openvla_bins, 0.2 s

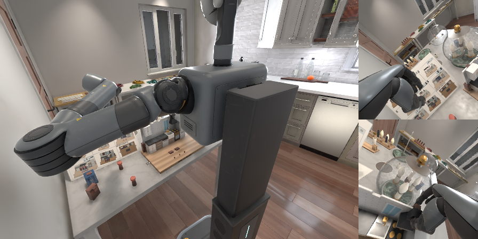R -52 -33 1073, 5 90 42, -42 -36 83, 14, tips 16 24 123, 25 65 124, 6 45 64, -14 43 57. L -372 -17 780, 3 89 46, 49 39 -78, 18, tips 17 -30 123, 25 -64 125, 6 -64 124, -13 -40 67. Base. Camera 1524, -5 -89 -45

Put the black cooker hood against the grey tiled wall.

128 129 129 128 128 128 0 129 130 127 128 127 128 128 128 128 128 128 128 128 128 128 128 128 128 49 128 128 128 128 128 128 128 128 128 128 128 128 128 128 128
